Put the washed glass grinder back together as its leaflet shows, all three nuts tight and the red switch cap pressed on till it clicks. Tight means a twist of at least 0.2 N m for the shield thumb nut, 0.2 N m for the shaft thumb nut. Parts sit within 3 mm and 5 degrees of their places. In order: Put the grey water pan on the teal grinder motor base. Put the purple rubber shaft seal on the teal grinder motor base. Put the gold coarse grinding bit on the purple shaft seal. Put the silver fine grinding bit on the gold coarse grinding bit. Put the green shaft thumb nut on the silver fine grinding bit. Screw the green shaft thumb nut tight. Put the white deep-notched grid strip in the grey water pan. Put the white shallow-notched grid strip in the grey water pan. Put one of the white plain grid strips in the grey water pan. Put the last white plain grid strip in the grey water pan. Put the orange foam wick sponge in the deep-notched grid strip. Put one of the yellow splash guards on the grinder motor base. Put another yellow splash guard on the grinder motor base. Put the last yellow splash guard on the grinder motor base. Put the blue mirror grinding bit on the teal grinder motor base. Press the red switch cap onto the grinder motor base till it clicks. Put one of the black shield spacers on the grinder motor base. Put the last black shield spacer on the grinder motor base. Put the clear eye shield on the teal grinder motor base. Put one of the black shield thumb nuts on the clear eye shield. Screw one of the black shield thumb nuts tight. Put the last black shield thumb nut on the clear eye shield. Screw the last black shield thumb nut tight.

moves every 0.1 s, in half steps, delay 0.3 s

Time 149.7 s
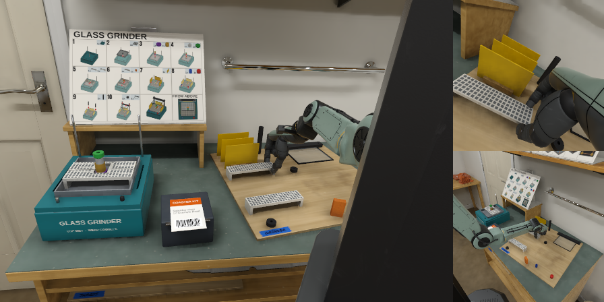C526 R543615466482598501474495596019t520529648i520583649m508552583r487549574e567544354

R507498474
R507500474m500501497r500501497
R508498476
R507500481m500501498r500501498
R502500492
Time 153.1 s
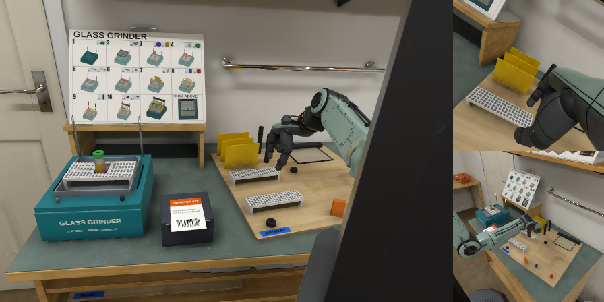C526 R542603451482598501474495596031t519522649i519591650m508553590r487548579e567549337

Rt501483497i508515497m502556523
Rt500492498m503532504
Rm501515499
hold
Rt500504501i501498500m500496500
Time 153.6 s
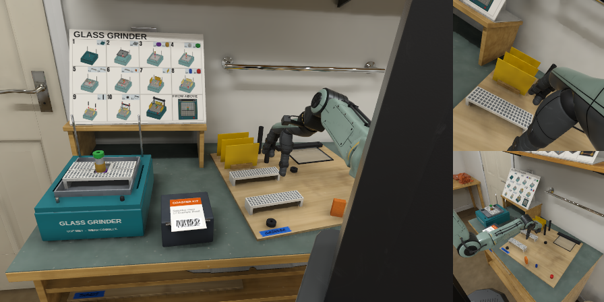C526 R542603451482598501474495596107t520491649i528623650m507611651r487548579e567549337

Rt500507501i501494500m500490500
R498500501499500498500t500510501i500492500m500488500
Rt500510500i500493499m500489500
R499502503t500511500i500492499m500490500
R498502501501498497500t500511500i500491500m500489500
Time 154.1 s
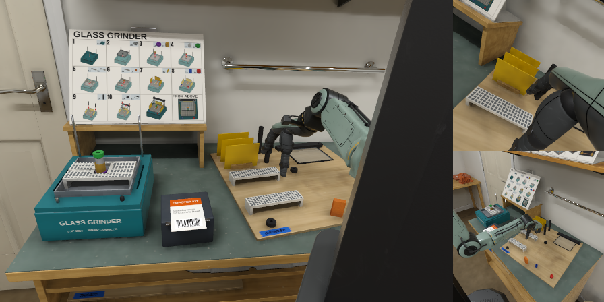C526 R542603451482598501474495596106t520493649i531617651m508618650r487548579e567549337

R497500502t500511500i500490500m500489500
R497500502501500497500t500511500i500490500m500489500
R497502502499500496500t500510500i500489500m500489500
R497502502499500496500t500510500i500489500m500495500
R498502504499500496500t500503500i500495500m500495500
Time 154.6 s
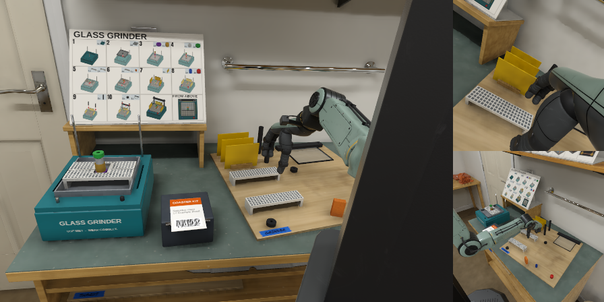C526 R541604452484599500473495596073t520510649i531603650m508601650r487548579e567548338

R496502505499500496500t500502500i500496500
R495502503499500496500t500498500i500499500m501500500
R495502503501498494500t500503500i500497500m500499500
R496502505501498494500t500501500i500499500
R496502505499500496500m500499500
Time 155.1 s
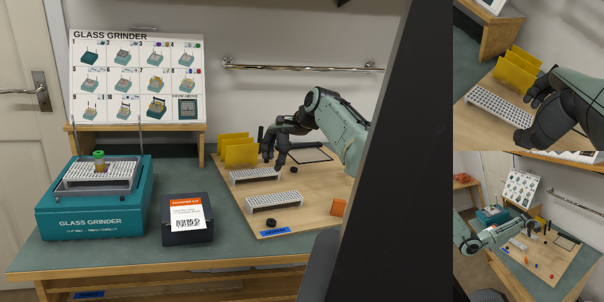C526 R541604453489599500473497596053t520519649i531592650m508591650r487548579e566548339

R496502505499500496500t500502500
R496502505501500494500
R495502503501500494500
R495504503498498494500
R493504504498498494500
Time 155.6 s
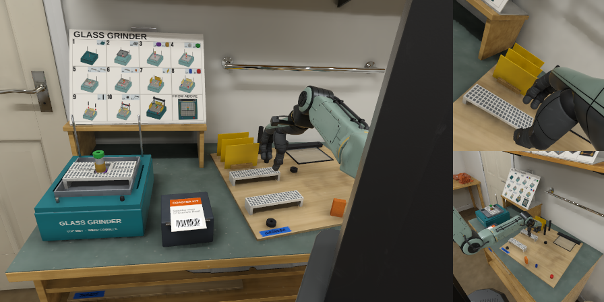C526 R540605454493600500472498596051t520521649i531590650m508591650r487548579e565548341

R494502506500500493500
R496502505501500494500
hold
hold
hold
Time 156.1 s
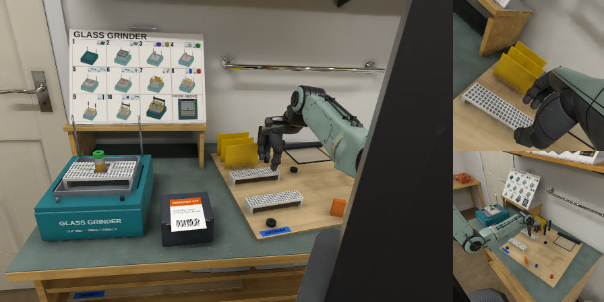C526 R538606456500600500472500596050t520522649i531590650m508591650r487548579e564547343

R502518499
R502536499
R500540500
R501534502t500502500i500497500m500498500
R500518500t500505500i500494500m500495500
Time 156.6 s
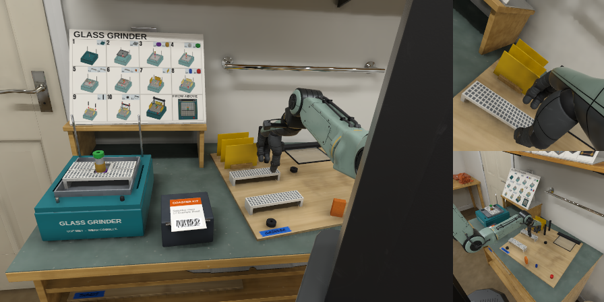C526 R538609455500600500471500596050t520522649i531590650m508591650r487548579e564547343

R500504500m500495500
Rt499505500i500494500m500495500
Rt499505500i500494500m500495500
Ri500497500m500495500
Rt500499500i500500499m500498500
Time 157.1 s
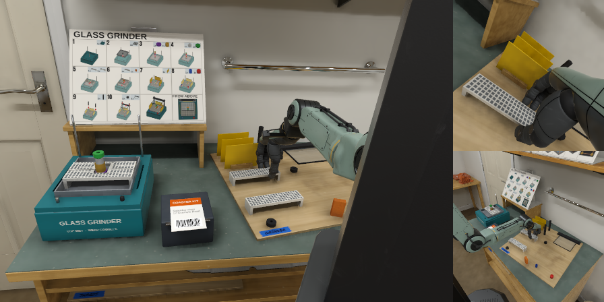C526 R538615456500600500471500596040t520526649i531585650m508586650r487548579e564547344

Rt501508499i500495499m500498499
Rt501515497i499492498m500495498r500500497
Rt502521495i499490498m499492497r500500496
Rt502519495
Rt502519495i499489497m499491497r500500497
Rm500491497r500500497
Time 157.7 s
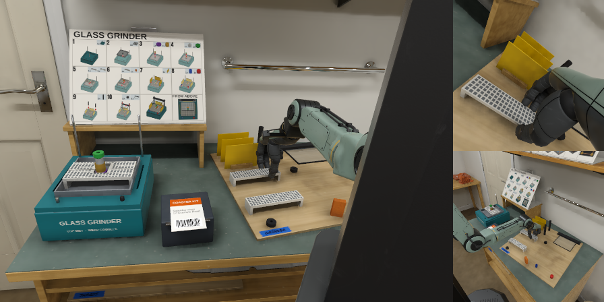C526 R538615456500600500471500596035t519528649i531582650m508583650r487548577e564547344

R500498500r500500497
R500482500r500501497
R499462498r500501497
R495440496
R490424492500502500500r500501497
R475410481
